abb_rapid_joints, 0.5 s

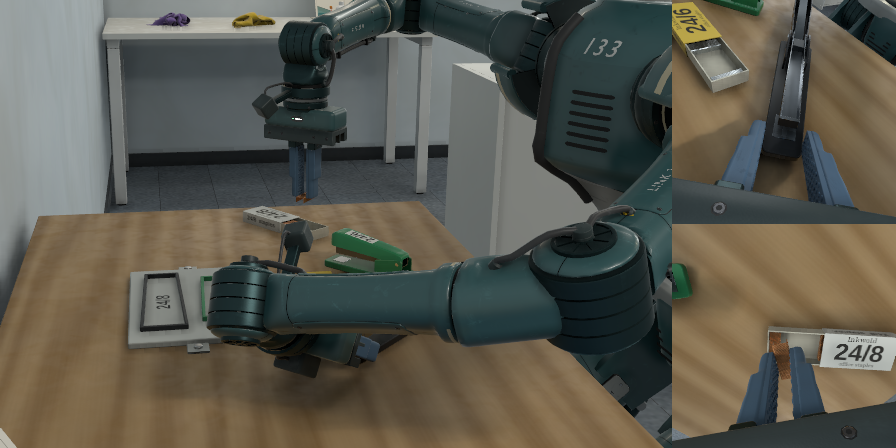R joints 114 66 -116 118 -83 82 -3, 393 -292 77, 0 0 -100, 80 -61 0, 12. L joints 68 40 -82 75 -46 93 -103, 411 129 16, -60 -62 -51, -72 70 0, 33. Torso joints 247. Base. Camera 613 1060 445, -18 -94 -29, -98 19 1
T_ROB_R: MoveAbsJ [114.3,65.8,-116.1,117.8,-83.1,82.4,-3.3], vmax, fine, tool0;
T_ROB_R: g_MoveTo 12.2;
T_ROB_L: MoveAbsJ [68.4,39.6,-82.4,74.5,-46.0,92.5,-103.4], vmax, fine, tool0;
T_ROB_L: g_MoveTo 33.1;
Set_torso [246.6];
Set_base [0.0,0.0,0.0];

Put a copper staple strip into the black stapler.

T_ROB_R: MoveAbsJ [112.0,48.1,-109.4,119.4,-79.5,81.8,-35.1], vmax, fine, tool0;
T_ROB_R: g_MoveTo 10.0;
T_ROB_L: MoveAbsJ [68.2,39.5,-82.4,74.4,-46.1,92.5,-103.6], vmax, fine, tool0;
T_ROB_L: g_MoveTo 19.9;
Set_torso [248.1];
Set_base [-0.2,0.0,0.0];
